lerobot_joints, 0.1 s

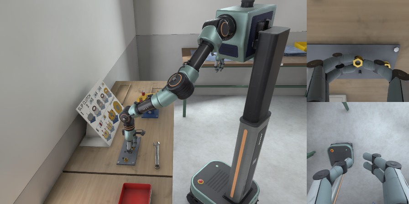R joints -8 27 121 29 -109 104, 363 -321 1040, 0 0 -100, 0 -100 0, 22, tips 0 -20 145, 12 19 146, -12 19 147. L joints -13 53 56 65 -59 -81, 267 656 877, -1 0 -100, -64 77 1, 13, tips 0 17 129, 12 -15 131, -12 -12 130. Torso joints 931. Base. Camera -502 1142 1699, 66 -56 -50, -67 -74 -4
{"right_j1.pos": -7.7, "right_j2.pos": 27.4, "right_j3.pos": 120.8, "right_j4.pos": 29.1, "right_j5.pos": -109.5, "right_j6.pos": 104.3, "right_grip.pos": 17, "right_thumb_x.pos": 0.0, "right_thumb_y.pos": -20.1, "right_thumb_z.pos": 145.1, "right_index_x.pos": 11.5, "right_index_y.pos": 18.7, "right_index_z.pos": 146.3, "right_middle_x.pos": -11.5, "right_middle_y.pos": 19.2, "right_middle_z.pos": 146.9, "left_j1.pos": -13.3, "left_j2.pos": 53.1, "left_j3.pos": 56.4, "left_j4.pos": 64.7, "left_j5.pos": -59.3, "left_j6.pos": -81.0, "left_grip.pos": 10, "left_thumb_x.pos": 0.0, "left_thumb_y.pos": 17.0, "left_thumb_z.pos": 129.3, "left_index_x.pos": 11.5, "left_index_y.pos": -14.6, "left_index_z.pos": 130.9, "left_middle_x.pos": -11.5, "left_middle_y.pos": -11.6, "left_middle_z.pos": 130.4, "t1.pos": 930.6, "forward.pos": 0.0, "left.pos": 0.0, "turn_left.pos": 0.0}

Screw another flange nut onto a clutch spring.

{"right_j1.pos": -7.7, "right_j2.pos": 27.4, "right_j3.pos": 120.7, "right_j4.pos": 29.1, "right_j5.pos": -109.4, "right_j6.pos": 104.3, "right_grip.pos": 17, "right_thumb_x.pos": 0.0, "right_thumb_y.pos": -19.7, "right_thumb_z.pos": 144.7, "right_index_x.pos": 11.5, "right_index_y.pos": 18.0, "right_index_z.pos": 145.8, "right_middle_x.pos": -11.5, "right_middle_y.pos": 18.9, "right_middle_z.pos": 146.6, "left_j1.pos": -22.2, "left_j2.pos": 59.9, "left_j3.pos": 70.3, "left_j4.pos": 68.3, "left_j5.pos": -59.3, "left_j6.pos": -57.2, "left_grip.pos": 0, "left_thumb_x.pos": 0.0, "left_thumb_y.pos": 14.2, "left_thumb_z.pos": 128.3, "left_index_x.pos": 11.5, "left_index_y.pos": -10.6, "left_index_z.pos": 128.8, "left_middle_x.pos": -11.5, "left_middle_y.pos": -10.9, "left_middle_z.pos": 130.0, "t1.pos": 930.6, "forward.pos": 0.1, "left.pos": 0.0, "turn_left.pos": 0.0}
